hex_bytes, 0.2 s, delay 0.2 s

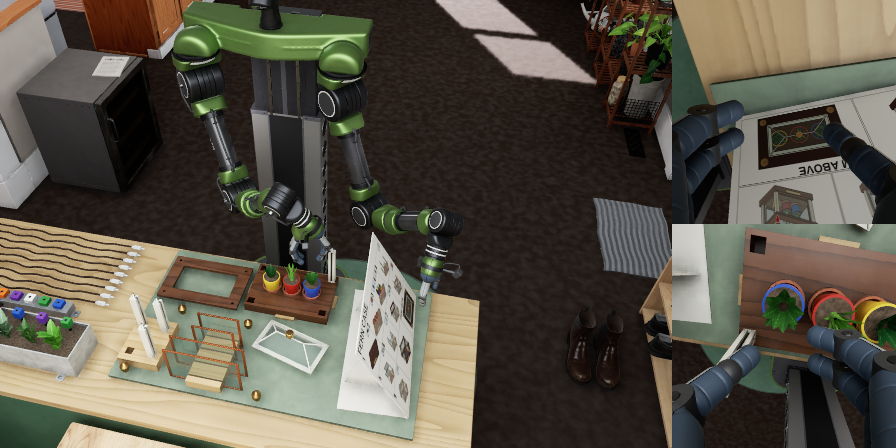R -62 1288 1205, 4 100 -3, -100 4 -4, 35, tips 0 -27 145, 12 25 147, -12 25 147. L 284 1352 1128, 0 100 0, -44 0 -90, 59, tips 0 39 145, 12 -38 147, -12 -38 147. Base. Camera 2301, 1 69 72, 100 -1 0

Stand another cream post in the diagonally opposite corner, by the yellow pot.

8C8A2E7FB7FB81D8DECC280080C8058007EF8058007F2801800800800800800800865800800800800800800800800800800800800
